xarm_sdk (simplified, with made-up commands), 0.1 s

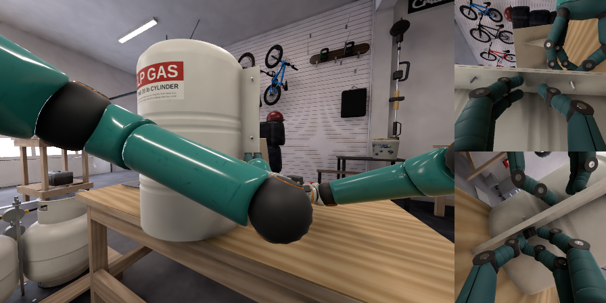R 610 -162 704, 5 100 4, 43 -6 90, 1, tips 0 -13 145, 12 17 147, -12 -7 140. L 570 -132 779, 99 -15 1, 1 0 -100, 20, tips 0 19 145, 12 -18 147, -12 -18 147. Base. Head -8 3. Camera 174 -13 852, 99 -14 -5, -14 -99 0
right.set_servo_cartesian([610.3, -161.6, 703.7, 87.7, -25.3, 177.9])
right.set_gripper_position(5)
right.move_thumb(0.0, -12.7, 145.4)
right.move_index(11.5, 17.1, 147.0)
right.move_middle(-11.5, -6.9, 139.9)
left.set_servo_cartesian([570.3, -132.0, 779.1, -89.6, -0.1, -98.9])
left.set_gripper_position(134)
left.move_thumb(0.0, 19.1, 145.3)
left.move_index(11.5, -18.0, 146.6)
left.move_middle(-11.5, -17.6, 146.8)
base.move(0.0, 0.0, 0.0)
head.move(-8.0, 2.7)

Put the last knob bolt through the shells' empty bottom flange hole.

right.set_servo_cartesian([610.5, -161.6, 703.6, 87.7, -25.3, 178.0])
right.set_gripper_position(0)
right.move_thumb(0.0, -13.7, 145.4)
right.move_index(11.5, 16.1, 147.0)
right.move_middle(-11.5, -7.9, 139.9)
left.set_servo_cartesian([570.1, -132.0, 779.2, -89.6, -0.1, -98.8])
left.set_gripper_position(136)
left.move_thumb(0.0, 19.6, 145.3)
left.move_index(11.5, -18.0, 146.7)
left.move_middle(-11.5, -18.0, 146.9)
base.move(0.0, -0.2, 0.0)
